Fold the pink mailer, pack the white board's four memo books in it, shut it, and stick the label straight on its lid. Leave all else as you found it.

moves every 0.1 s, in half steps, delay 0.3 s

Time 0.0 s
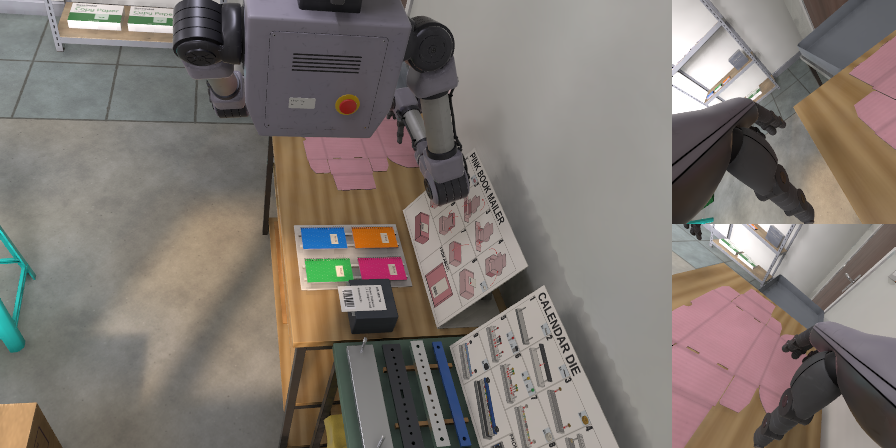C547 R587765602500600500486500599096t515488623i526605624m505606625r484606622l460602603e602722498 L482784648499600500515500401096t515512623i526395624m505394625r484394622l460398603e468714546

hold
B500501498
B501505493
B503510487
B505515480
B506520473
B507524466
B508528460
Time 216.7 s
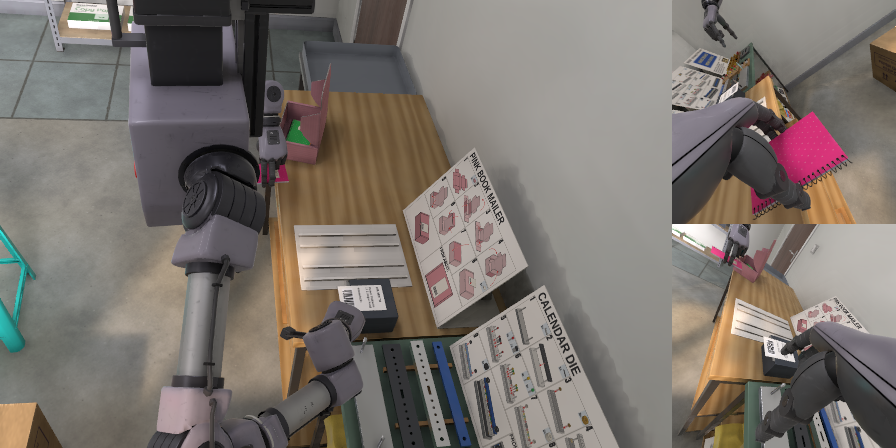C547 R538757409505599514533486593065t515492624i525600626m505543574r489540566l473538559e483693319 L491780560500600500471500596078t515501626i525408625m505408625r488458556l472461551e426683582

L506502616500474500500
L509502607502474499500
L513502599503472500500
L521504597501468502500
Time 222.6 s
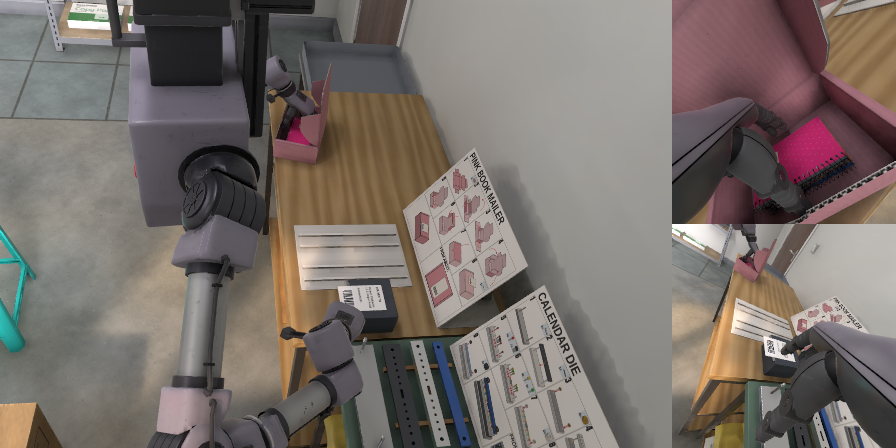C547 R538757409505599513533486593065t515492624i525600626m505543574r489540566l473538559e483693319 L514797627500600500401500514096t515508624i526397625m505396625r489459565l473462559e457713573

L500496500t501504499
L500478500
L498460501t500504499
L498454504
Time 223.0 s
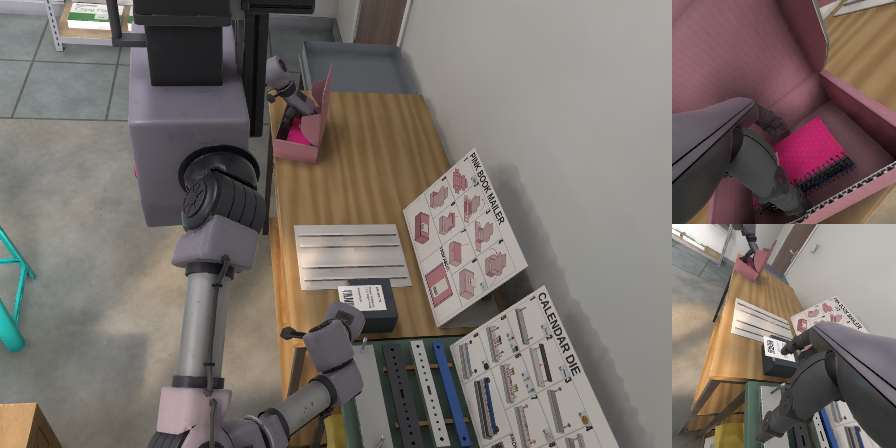C547 R538757409505599513533486593065t515492624i525600626m505543574r489540566l473538559e483693319 L515797627500600500401500514096t515509624i526397625m505396625r489460566l473462560e457713573

L500458500498502501500
L492464493498510501500
L481472492500520500500t499499500m500499500
L467478487499534498500m500500501
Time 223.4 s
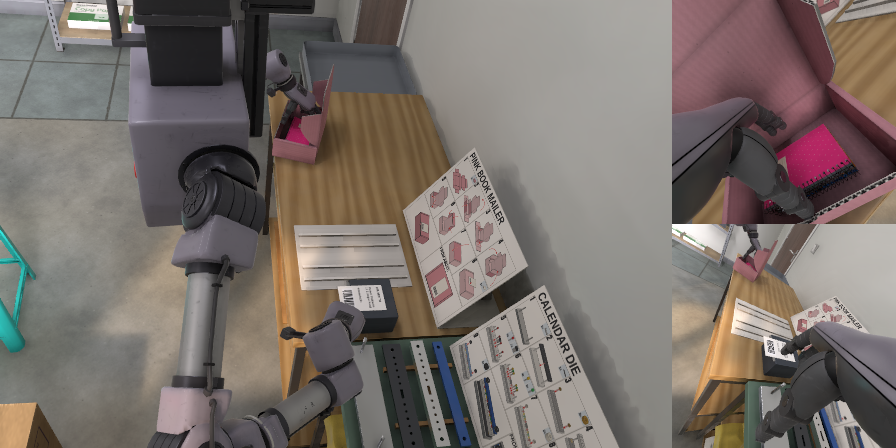C547 R538757409505599514533486593065t515492624i525600626m505543574r489540566l473538559e483693319 L514789627500600500401500514096t516511624i526397625m505396625r489460566l473462560e449708575

L457480483499544498500m500501501
L451480482500548500500t500499500
L450482480498548501500t500498501i500501500m500503500
L446482478498550501500
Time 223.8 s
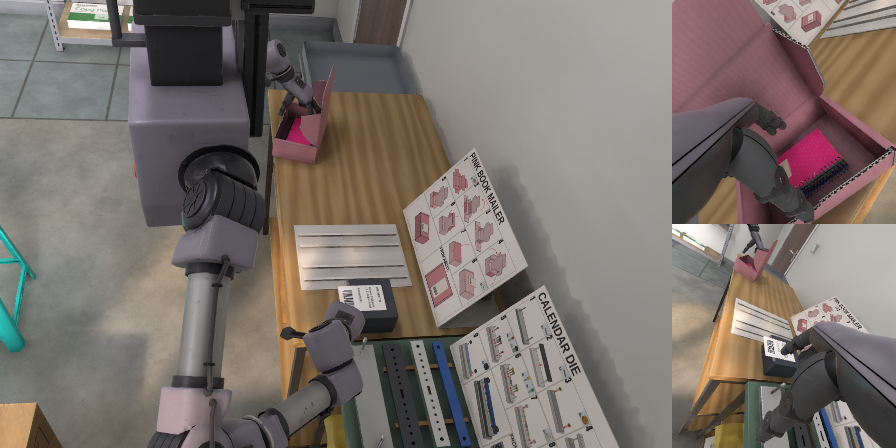C547 R538757409505599514533486593065t515492624i525600626m505543574r489540566l473538559e483693319 L509783625500600500406500533096t515511623i526397625m505395625r489460566l473462560e444704578

L441480475498554501500t500496501i500501500m500500499
L435480471500554500500i500503500m500502500
L439484473500548500500t500497501i500502501m500501500
L461492482498530501500t500492502i500505501m500505501r500500499l500500499
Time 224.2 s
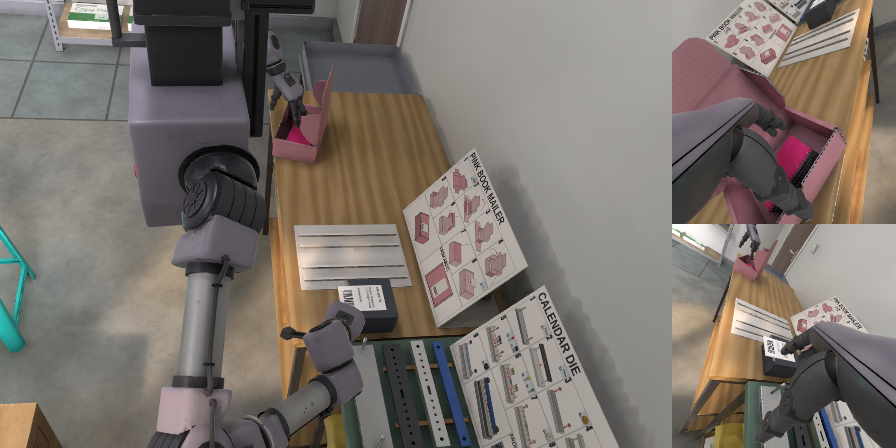C547 R538757409505599514533486593065t515492624i525600626m505543574r489540566l473538559e483693319 L498778620500600500424500566096t515509624i526398625m505398626r489460566l473462560e441699580

L488498494498510501500t500499500i500501500m500503500r500500501l500501500
Lt500497500i500501500r500501500
Lt500492501i500503501m500504500r500500497l500500498
Lt500503499i500499499m500499500r500499500l500499500
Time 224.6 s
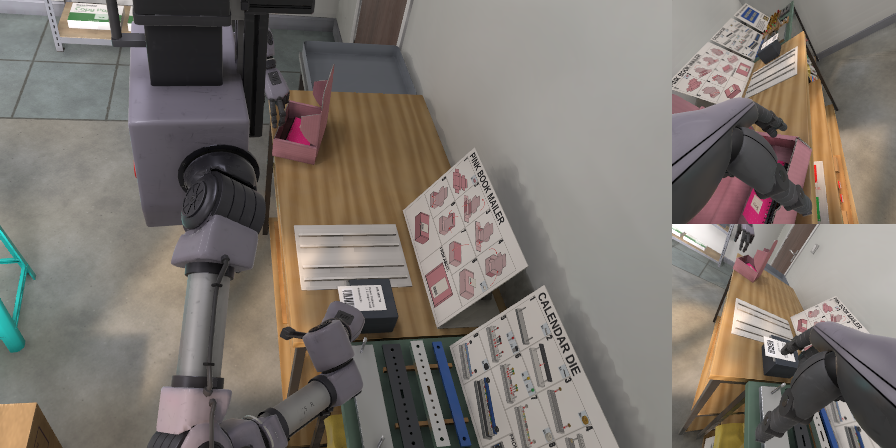C547 R538757409505599514533486593065t515492624i525600626m505543574r489540566l473538559e483693319 L488776616500600501445500584089t515504625i525401626m505399626r489460566l473462559e437694581

Lr500500501l500500501
B500501500
Li500499500 B499505498
B498510496
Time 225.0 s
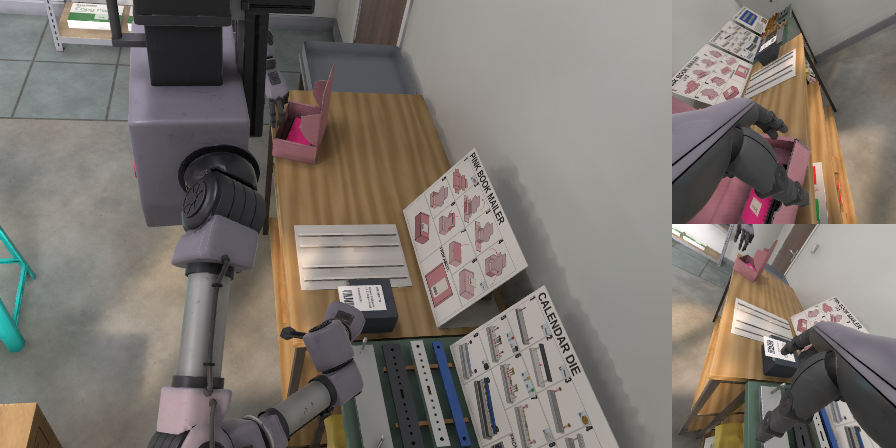C547 R538757409505599513533486593065t515492624i525600626m505543574r489540566l473538559e483693319 L488776616500600500446500584083t515501626i525403626m505402626r489460565l473462559e437694581

B496515494
B495520492
B494524490
B493529488
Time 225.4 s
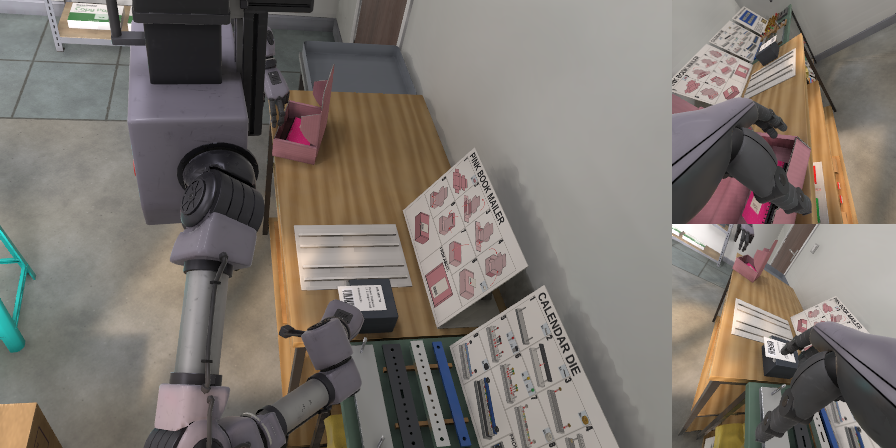C547 R537757410505599513534486593065t515492624i525600626m505543574r489540566l473538559e481693321 L488776617500600500446500584089t515505624i525401625m505401626r489460566l473463560e437694583

B492534487
B491539485
B491543483
B490547481
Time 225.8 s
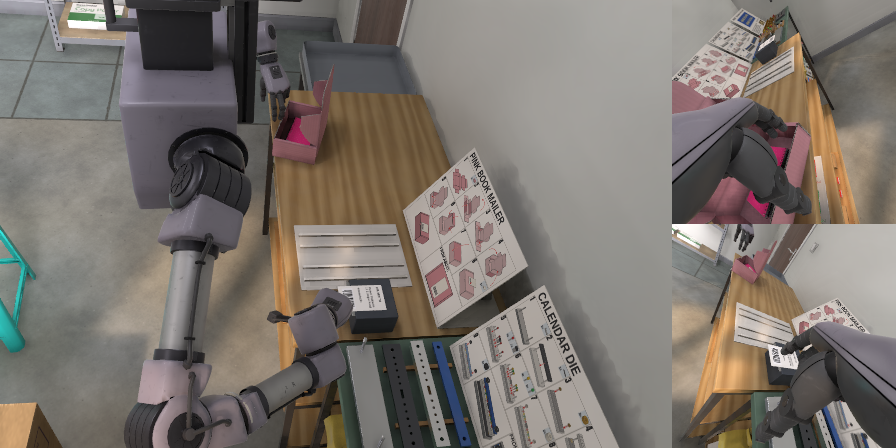C547 R530757419505599513537486592065t515492624i525600626m505543574r489540566l473538559e469693333 L488776627500600500449500586089t515505624i525401626m505401626r489460566l473463560e436694598

B489550480
B488554478
B487557477
B487560476
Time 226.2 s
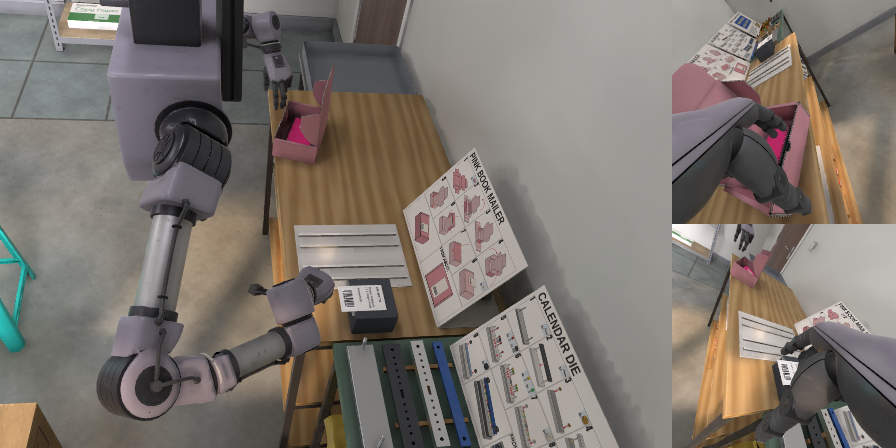C547 R520757434506599513542486590065t515492624i525600626m505543574r489540566l473538559e454693352 L490776644500600500454500589089t515505624i525401626m505401626r489460566l473463560e436694618

B486564475
B486565475
B485568473
B485568472
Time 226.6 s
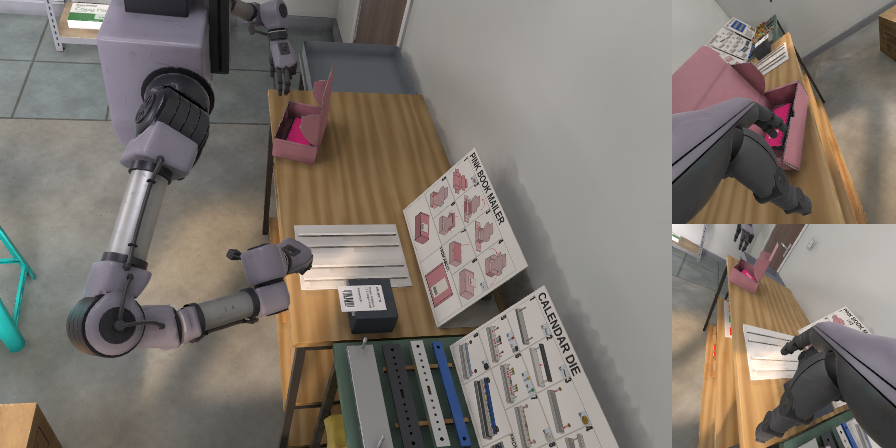C547 R509757451507599512547486587065t515492624i525600626m505543574r489540566l473538559e441693371 L492776662500600500460500592089t515505624i525401626m505401626r489460566l473463560e437694637

B485570472
B484573471
B484573471
B485573471
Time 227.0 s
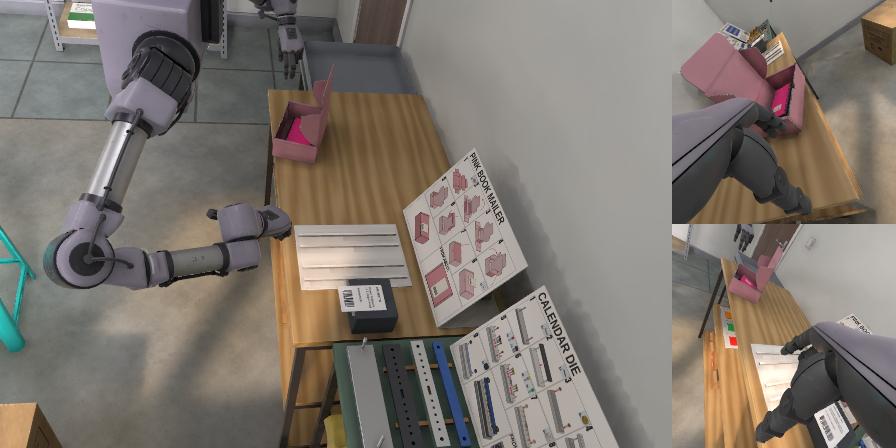C547 R496757477508599512555486582065t515492624i525600626m505543574r489540566l473538559e418693408 L498776690500600500468500595089t515505624i525401626m505401626r489460566l473463560e441694673

B485571472
B485571472
B484571472
B485569472
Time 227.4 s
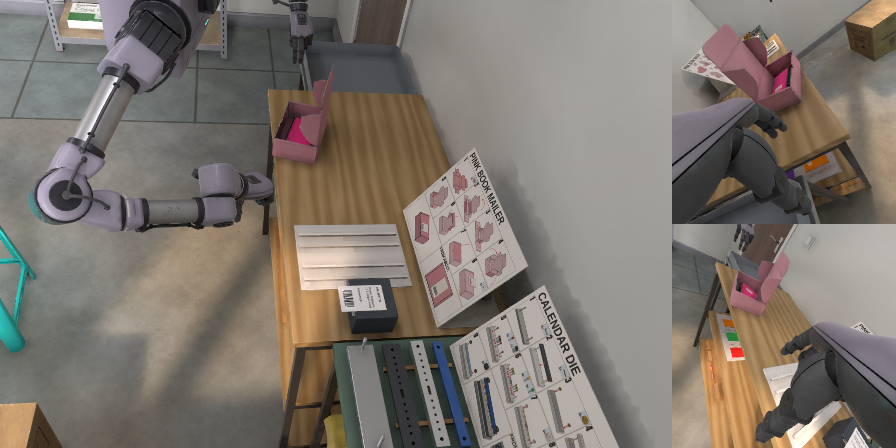C547 R485757505509599511562486577065t515492624i525600626m505543574r489540566l473538559e401693442 L506776716500600500477500597089t515505624i525401626m505401626r489460566l473463560e448694704

B485569472
B486566474
B486563475
B487561476
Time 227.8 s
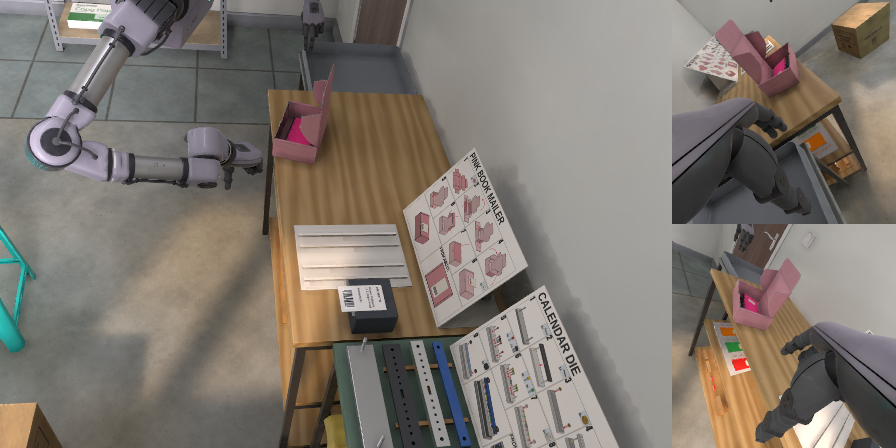C547 R477757531510599510569486571065t515492624i525600626m505543574r489540566l473538559e388693476 L516776740500600500485500599089t515505624i525401626m505401626r489460566l473463560e457694733

B487558477
B488555478
B488553479
B489549480
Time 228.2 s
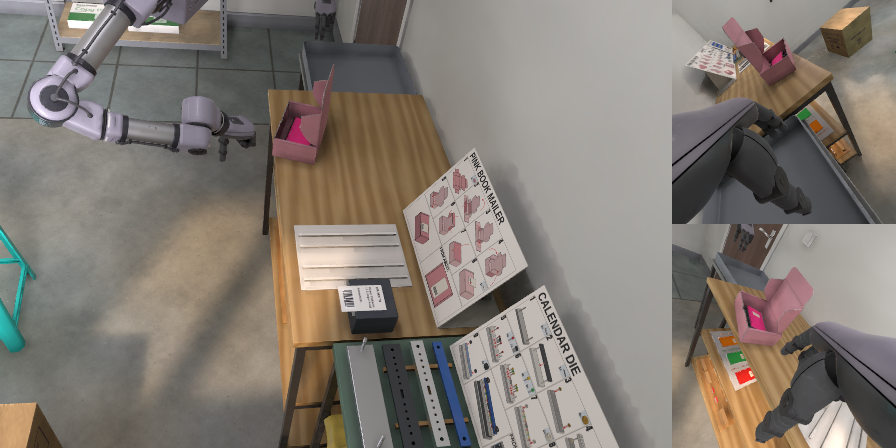C547 R471757556511599510574486566065t515492624i525600626m505543574r489540566l473538559e379693507 L526776761500600500493500600089t515505624i525401626m505401626r489460566l473463560e467694758

B490543483
B491539484
B492536486
B493532487
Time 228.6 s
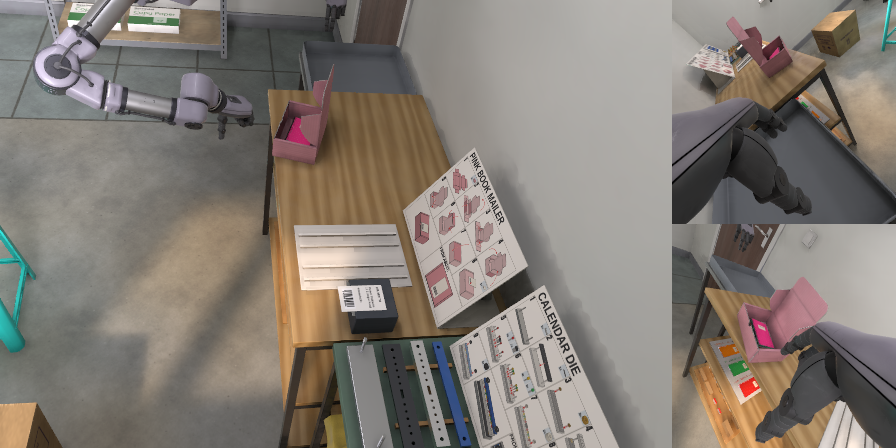C547 R469757577511599509578486561065t515492624i525600626m505543574r489540566l473538559e373693532 L536775778500600500499500600089t515505624i525401626m505401626r489460566l473463560e476694777

B494526489
B495521492
B496517494
B497512495
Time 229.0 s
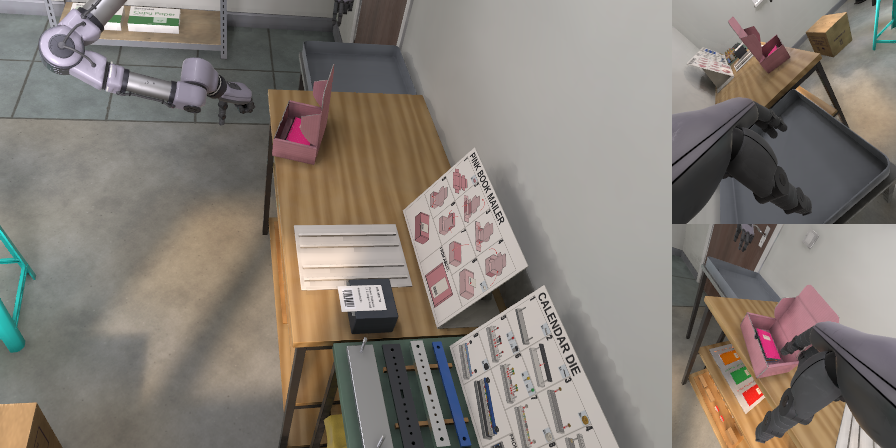C547 R467757590512599508580486558065t515492624i525600626m505543574r489540566l473538559e370693548 L544775788500600500503500600089t515505624i525401626m505401626r489460566l473463560e483694789

B498506497
hold
hold
hold
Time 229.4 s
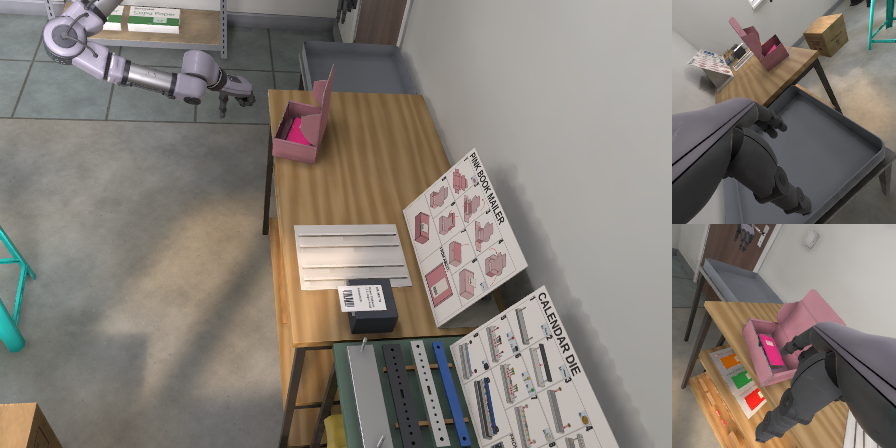C547 R467757596512599508581486556065t515492624i525600626m505543574r489540566l473538559e369693555 L547776793500600500505500600089t515505624i525401626m505401626r489460566l473463560e485694794

hold
hold
hold
Rt503502501i500502499
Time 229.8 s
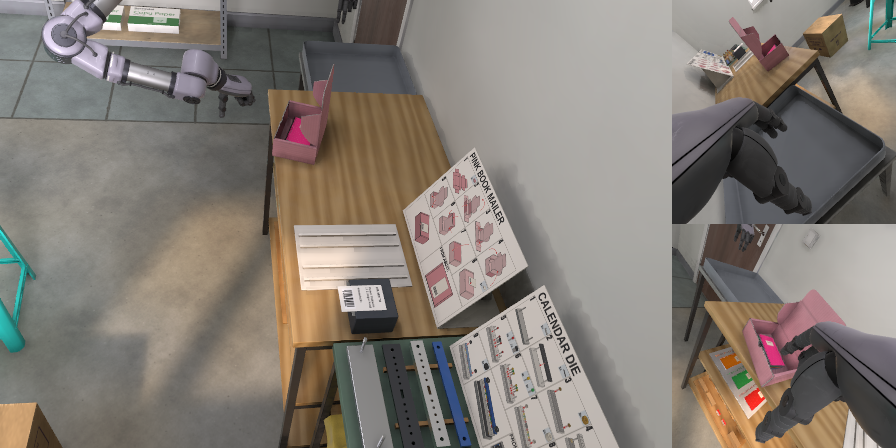C547 R467757595512599508581486556065t515492624i525600626m505543574r489540566l473538559e369693554 L547776792500600500505500600089t515505624i525401626m505401626r489460566l473463560e485694794

Rt527518502i501510496m500500511r500499504l500500501
Rt553546491i503527486m500521541r500504526l500499511
Rt554572471i504534478m500571547r498539552l498515536
Rt522582455i503529477m500602515r492592534l489556540
Rt489565460i502516485m500580487r491596500l483580513
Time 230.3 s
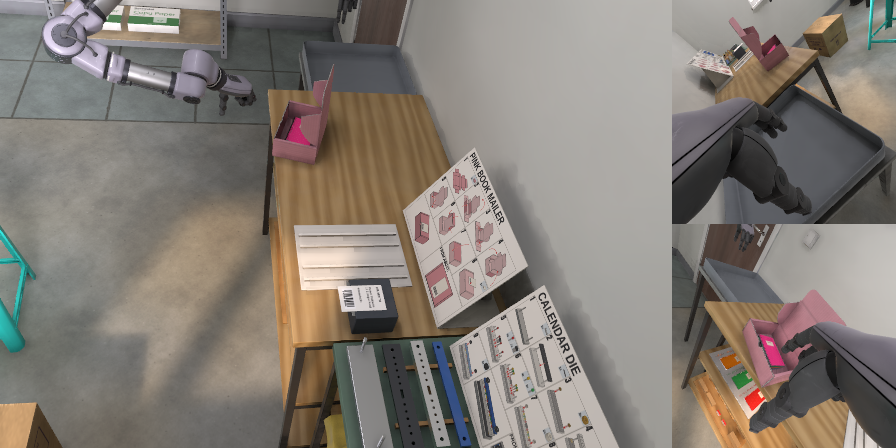C547 R467757596512599508581486556053t546511625i527613621m505545593r489539575l473537563e369693555 L547776792500600500505500600089t515505624i525401626m505401626r489460566l473463560e485694794

Ri501507492r494561477
Rt487513493m500510491r498517488l494527485
Rt496504498m500506494r499505495l498508493
R508498504502498496500t495503499i500501500l499505496 L497500480501498502500m500501500
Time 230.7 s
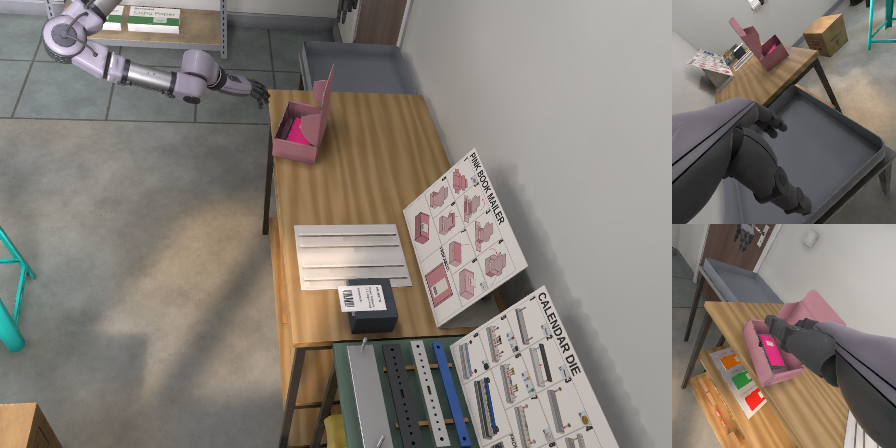C547 R467757596512599508581486556031t564598576i530642598m505647608r481639603l458612594e369693555 L547776792500600500505500600089t515505624i525401626m505401626r489460566l473463560e485694794

R525490513507496490500l499504496 L489500423501492504500
R541486521511494484500m500501499r500501499 L479498377500488507500t500499500
R551486527512494483500 L476498363499486508500i500501500
R556486527513496485500l500499501 L477498364497486510500i500499500
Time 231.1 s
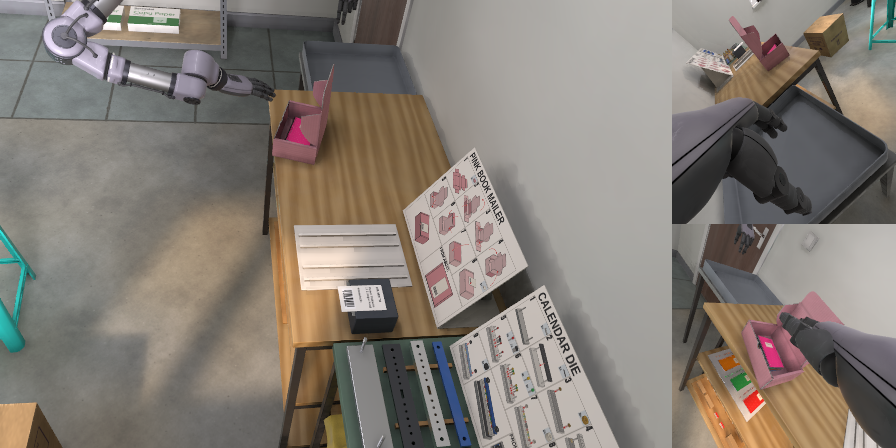C547 R468757596514599509580483557030t558603575i530644596m505653603r480644598l456622586e369695556 L546776788499600501504499600089t515505624i525401626m505401625r489460566l473463560e485693795

R558486526512496486500l500499501 L480498369496488508500t500495501i500502500m500503500r500500499l500500499
R559490525510498487500l499502497 L482498368496488508500t501500500i500500499m500499500r500500501l500499500
R561494527509498488500 L484496377497488510500t500496500i500502500m500502500r500500499l500500499
R567496529507500490500 L483496379497488510500t500502500m500500499r500500501l500500501
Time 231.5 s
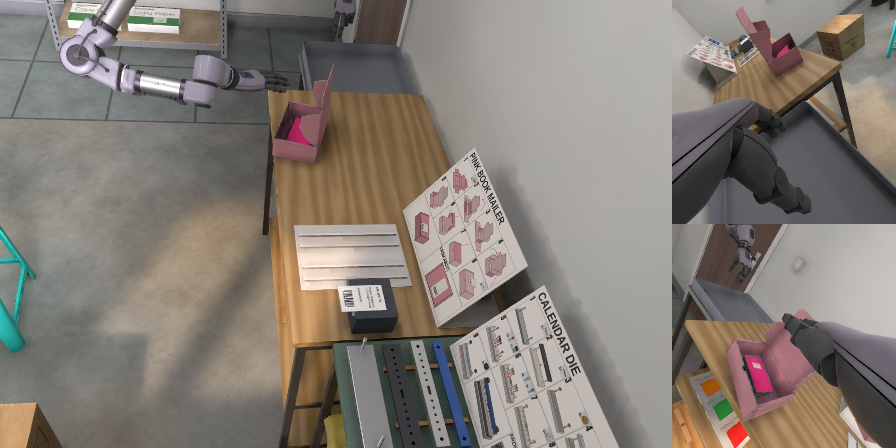C547 R480753603525595519575468558030t556604574i530643597m505653602r480645597l456619589e372714569 L541776759492600501494499600088t515504624i525401626m505402625r489460566l473463560e481687799

R576498530507502492500 L485498388497488510500m500501500
R587500534505506494500 L486498393497488510500t500502500
R602500538505508494500 L487498397497490510500
R606500540505508494500 L490498404494490509500l500500499
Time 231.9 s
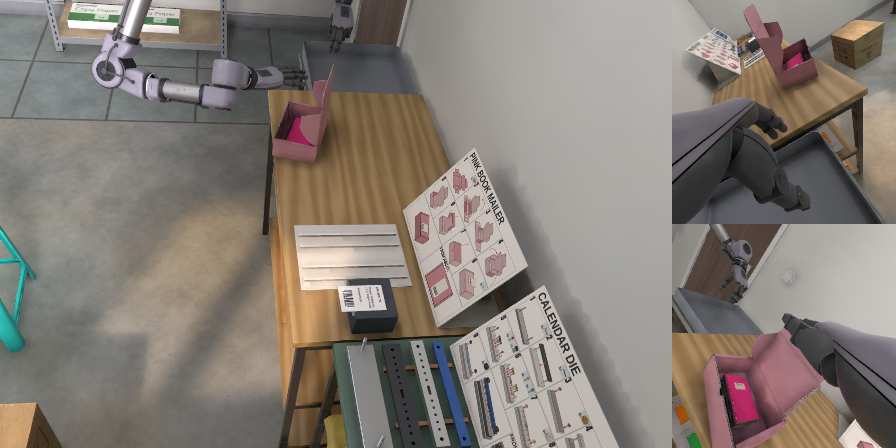C547 R495752609533591525572459556030t556604574i530643597m505653602r480645597l456619589e384731586 L537775732486599499485499599084t515503625i525403626m505403625r489460566l473463560e478700793

R601500536504510495500 L490498412494490509500t500498500i500502500m500502500r500500499
R587502532502510496500 L488498416496492511500t500501500i500500499m500501500
R564504521502508496500 L491498426497492510500t500501500i500500499
R540506512 L494498429496492511500t500495501i500502501m500503500r500500499l500500499
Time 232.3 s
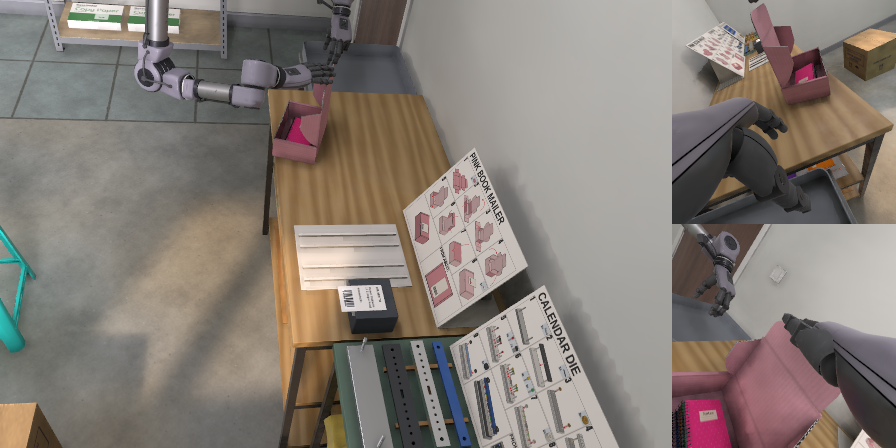C547 R517752618538589527573454551030t556604574i530643597m505653602r480645597l456619589e406742604 L534775710479598495477500597085t515503625i525403626m505403625r489460567l473463560e476717781

R515512503 L493498432495492514500t500499500i500500501m500499500r500500501l500500501
R502518499 L499500436495492514500i500501501m500501500r500500501l500500501
R499522498 L508498441497492515500t500497500i500503500m500502500r500500499l500500499
R496522501 L517498444498494517500t500501500i500500499m500499500r500499500l500500499
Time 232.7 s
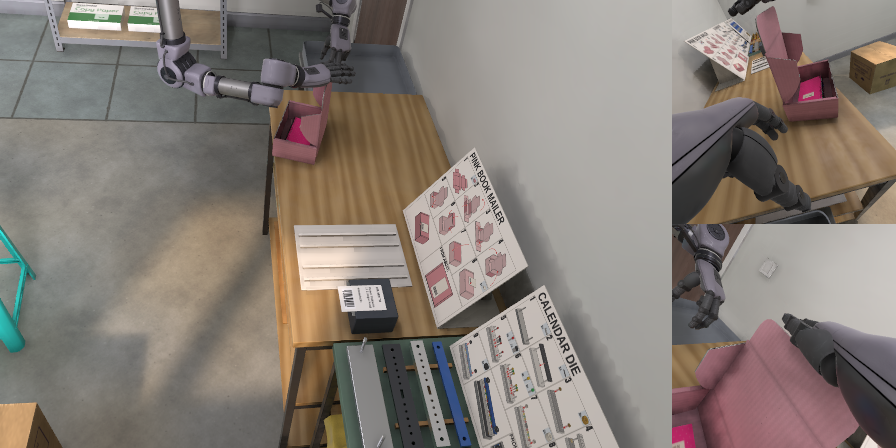C547 R529754622541588526574452547030t556604574i530643597m505653602r480645597l456619589e420744615 L532775692470595491470500595080t515501625i525405626m505405625r489460565l473463559e476730764

R484518502 L530498444496494518500t500499500i500499500m500501500
R475516504 L539498442497494520500t500503499i500498500m500499500r500500501l500500501
R475512504i500501499 L547500444500494520500i500501500
R478510504 L553500442500492520500t500497501i500503500m500502500r500500499l500499500
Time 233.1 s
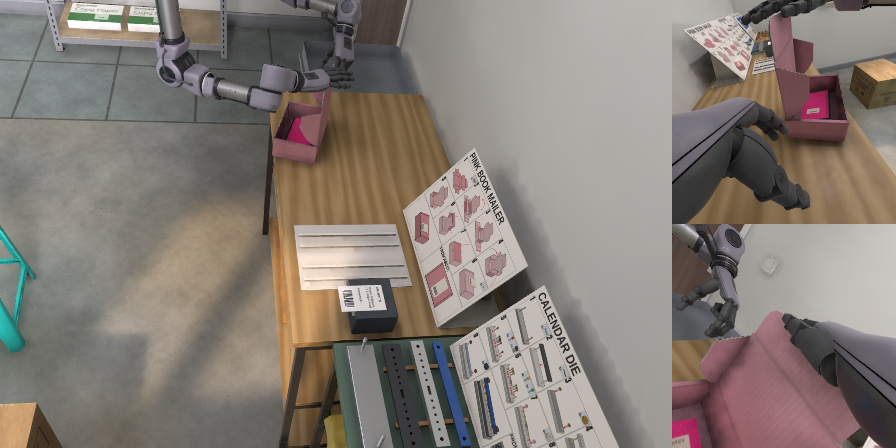C547 R528758622541587526574452547030t556604574i530644597m505653602r480645597l456619589e417744616 L535774678458590486465498594081t515501625i525405626m505405626r489460566l473463559e482736748

R480512503i500499501 L555500443500492520500t500490502i500505501m500505500r500500497l500500497
R480516503 L552502446503494520500t500501500i500499500m500499500r500501500l500500501
R478520504 L546504448503496518500t500500499i500500499m500499500r500500501l500500501
R478524504i500496504 L538504451502496516500t500497500i500502500m500502500r500499498l500500499
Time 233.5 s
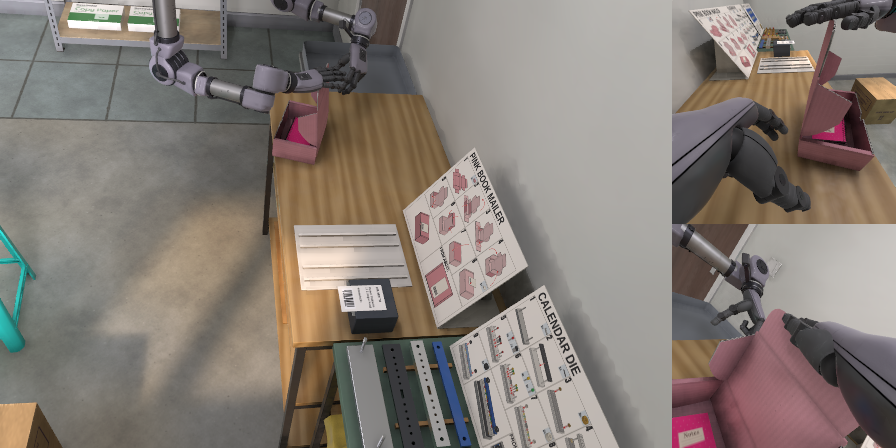C547 R523759623542587526574451547031t556604574i531646593m505653602r480645597l456619589e412744617 L546774666445582483461493592076t515498626i525408626m505408625r489460565l473462558e495735732

R478530504i499495505 L524504456503496513500t500491501i500504501m500505500r500500497
R479538506502500503500 L513504457504496509500t500503499i500497500m500498500r500500501l500500501
R484546505i500496504 L502504463504498505500
R486548505 L494504466504498505500t500507499m500495500
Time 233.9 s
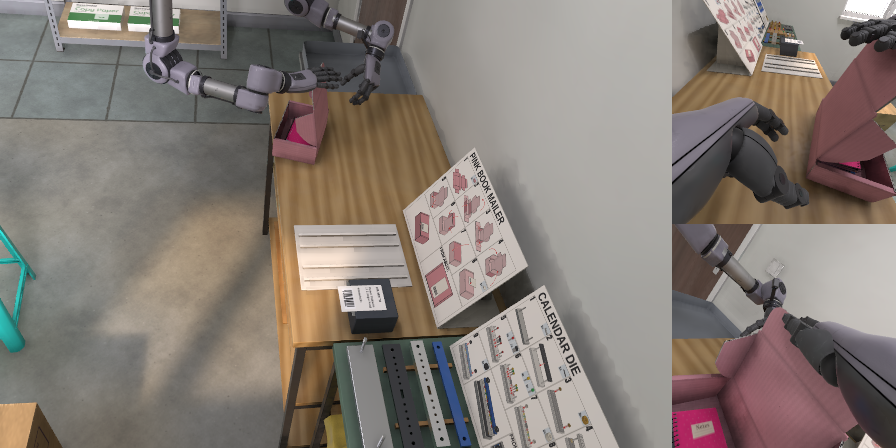C547 R520760623543587525573451547030t556604574i530644595m505653602r480645597l456619589e409743618 L553774656436575483460486591073t515496626i525409626m505409626r489459564l473462558e504731721

R492542503 L493506465504498505500r500500501
R497538502504500502500i500498503 L495506464502500506500t500502500i500499500
R502538503506500498500 L493506465502500506500i500499500
R505536504508500494500 L492506463504498505500t500501500i500498500m500499500
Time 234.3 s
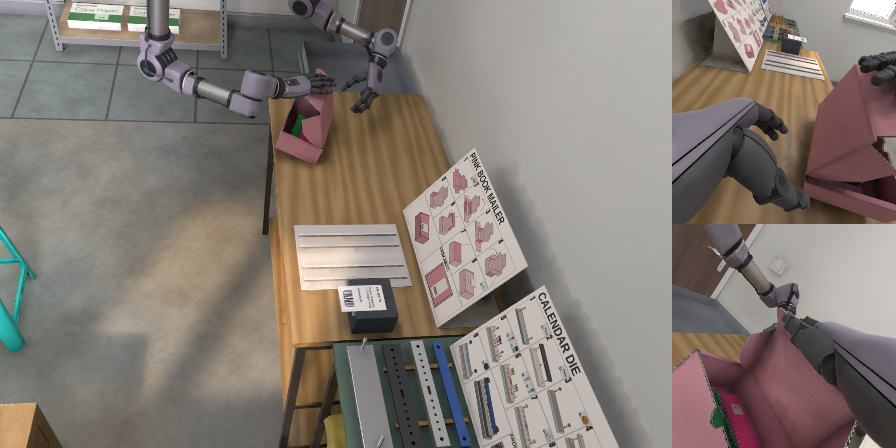C547 R516768624542587525573451547029t556604574i530641598m505653602r480645597l456620589e404743620 L553775646432571484460481590081t515501625i525406626m505405626r489460566l473462560e509728712

R505534504507500492500i500497504 L489510463505498504500i500499500
R505520504l500501498 L486510463504500505500t500501500i500499500m500498500
R503490500499500506500 L485510464504500505500t500501500
R503458498497500512500 L482510463504498502500t500502500i500499500
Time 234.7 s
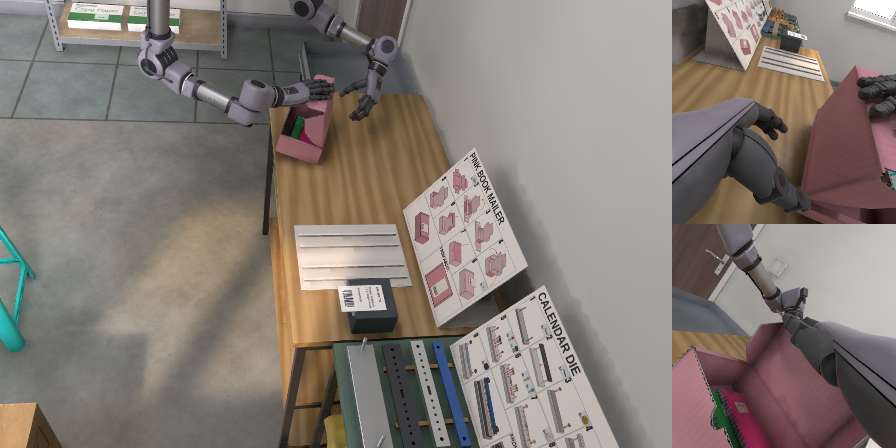C547 R517773624547584528571445545030t556604574i530643597m505653602r480645597l456622586e404743621 L552777640429569485460478589083t515502625i525404626m505404626r489460566l473462560e510726707

R503442498495500514500l500501498 L480508465504498502500i500499500m500499500
R502444496496498511500i500501500l500500499 L483508471504500502500
R496462498496496508500i500502498 L492504483
R483478498498496504500i500502498l500500499
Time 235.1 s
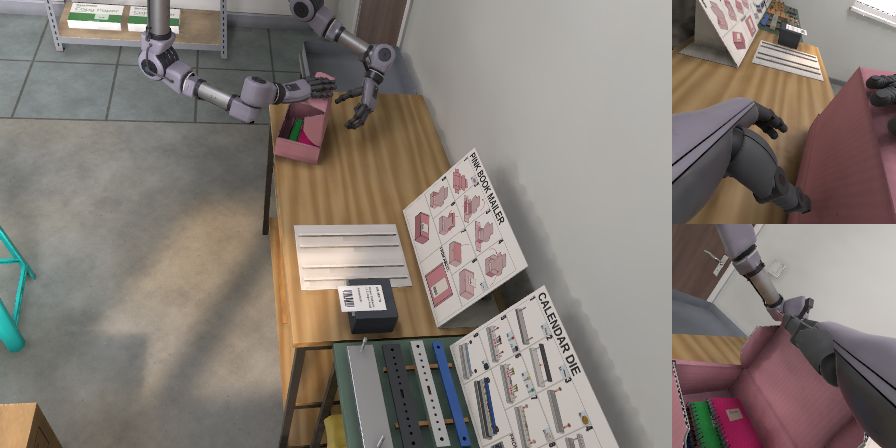C547 R518766624544586527573449546029t556604574i530641600m505653602r480645597l456620588e406743620 L547779630427567487460473588087t515504625i525403626m505402626r489460566l473462560e509725700

R466488498500492503500i500501498l499503496
R451490495501490502500
R444492490500488500500
R447496490500488500500
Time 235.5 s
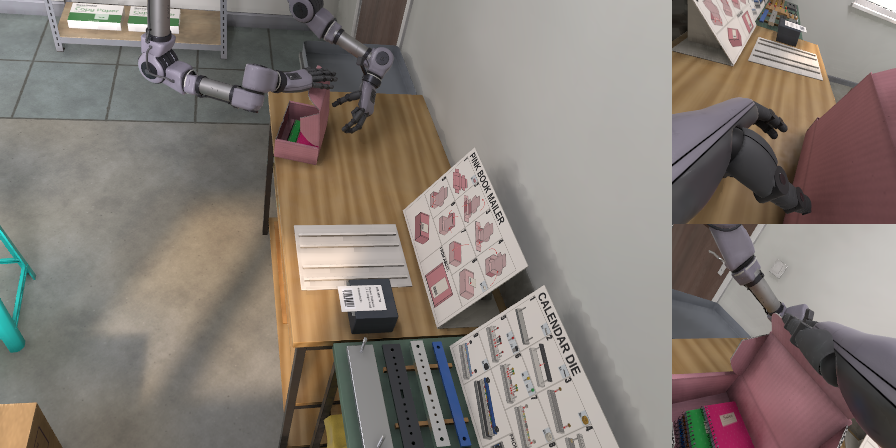C547 R515760624540588526573453549030t556604574i530643598m505653602r480645597l457618590e406743617 L547780628427567488461472588087t515505625i525402626m505402626r489460566l473462560e509724698

R472500496
hold
R501500502 L501500502
hold
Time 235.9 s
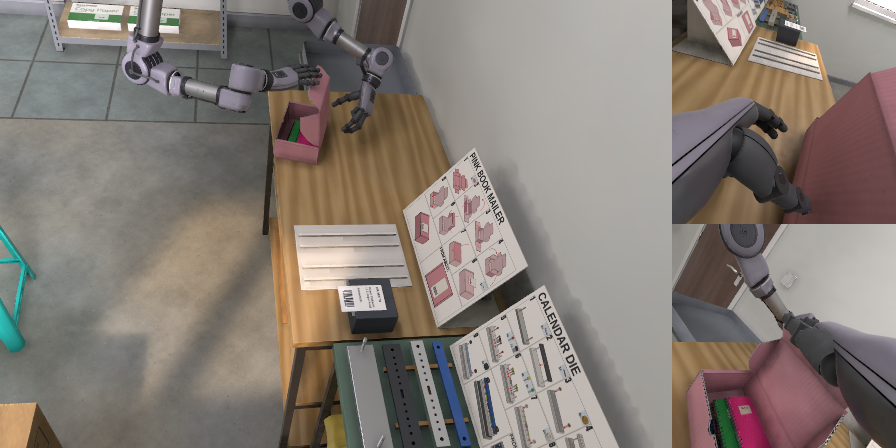C547 R504759622537588529569453555030t556604574i530643597m505653602r480645597l456620589e395741610 L546780628427567488461472588087t515505625i525402626m505402626r489460566l473462560e509724699

hold
R500506497500498500500 L497500502500498500500
R499510496500496500500 L494498505500496500500
R496514498500496500500 L491498504
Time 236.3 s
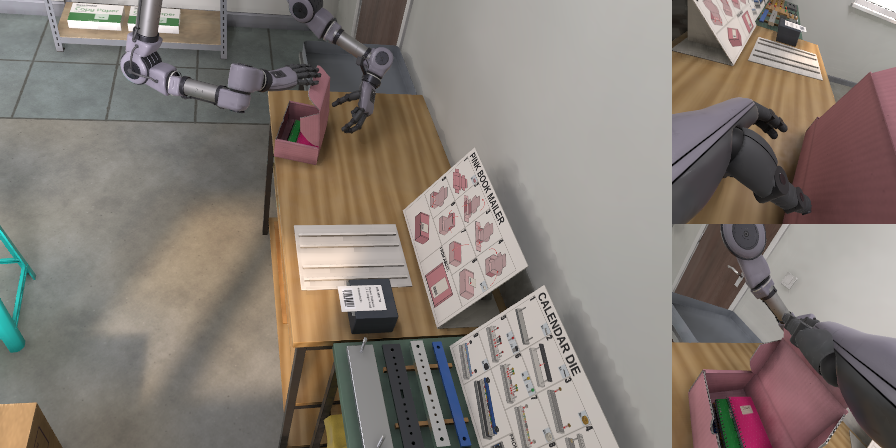C547 R504759622537588529569453554030t556604574i530643597m505653602r480645597l456620589e395741610 L546780628427567488461472588087t515505625i525402626m505402626r489460566l473462560e509724699

R496516501 L492500503
R494520502 L496500501500498500500
R491526502l499503496 L496500501
R488530501 L496502501
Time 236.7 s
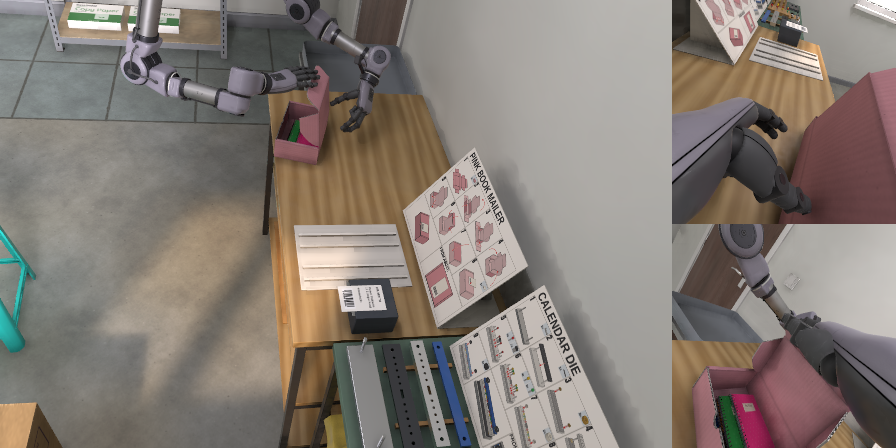C547 R503762622537588530568453556030t556604574i530643597m505653602r480645597l456620588e395741609 L545779629427567487459472587087t515505625i525402626m505402626r489460566l473462560e507727700

R488530501l499502496 L496502501
R490528507500504503500l500502496 L496500501
R490526513498510504500l500502496 L494500499501502502500
R489524519496510505500l500502496 L493502500
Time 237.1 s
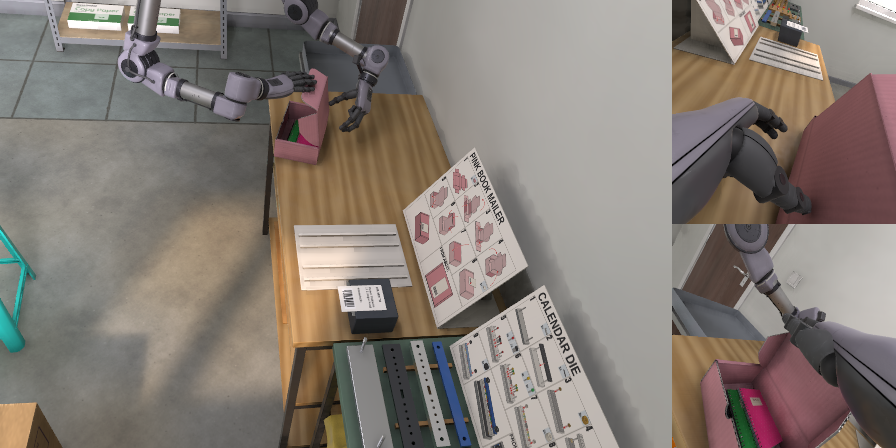C547 R501767622537588530568452556030t556604574i530643597m505654602r480645597l456621587e393740611 L544780629427567486458472587087t515505625i525402626m505402626r489460566l473462560e505728700

R486522518496510505500i500500501l500501496 L493502500503502500500
R483522513i500500501m500498502l500501496 L490504503504504502500
R476524508i500500499m500497503l500500497 L484504502507504502500
R472524506498502504500i500502497m500496504 L481506502508504504500t501500500
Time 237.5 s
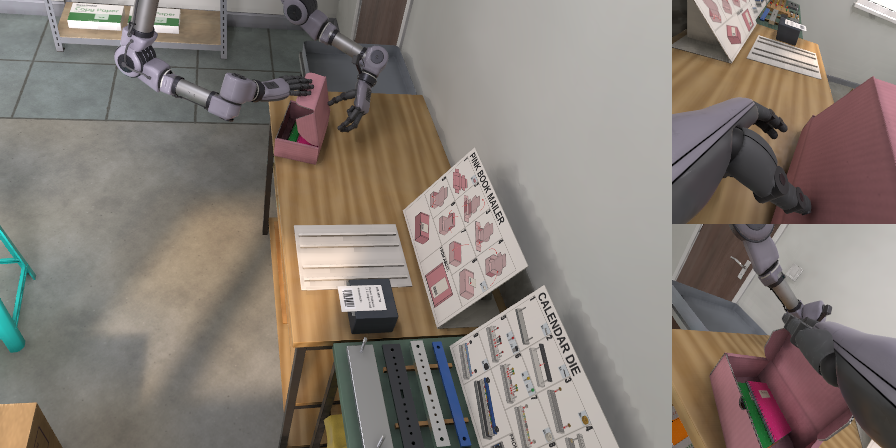C547 R498772625537589526573455552031t556604574i530643597m505655600r480646596l455623584e389739618 L543780629426567488460471587087t514505625i525402626m505402626r489460566l473462560e505728700

R468526507i500501498m500497504r500497504l500502498 L480508500508504504500
R469528506i500501499m500497504l500499503 L481508502508506504500
R472530503i500500501m500497504r500496505l500498504 L483508501510506503500t502501499
R475534504m500496505r501495506 L483510501510504503500t503502499
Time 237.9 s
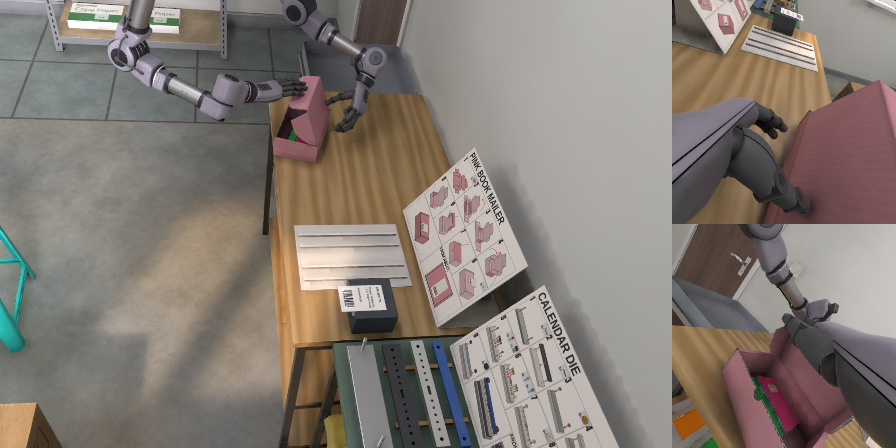C547 R492776626538589525573455551031t556604574i530644596m505655600r480647594l455624581e383737620 L539781630424565494464465586086t514503625i525402626m505402626r489460566l473462560e504728699

R477536503l500499501 L483510501508504504500
R487526503r501495506l500499502 L488508501t501501500
Rr501494507
Rm500499501
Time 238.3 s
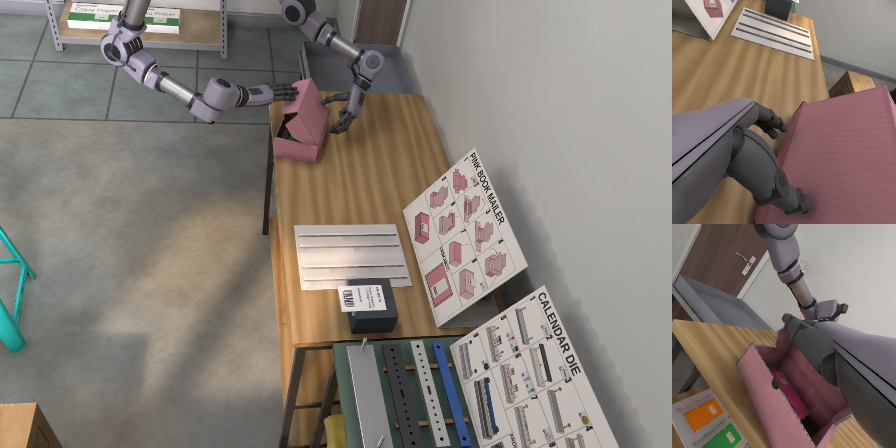C547 R486783627538589525573455551030t556604574i530644597m505652604r480647595l456623584e379735622 L535783630422563502468459585087t516505624i525402626m505402626r489460566l473462560e504728697

R500502500m500499501 Lt500499501
R500502500 L500500500
Rm500500499
Lt499499500
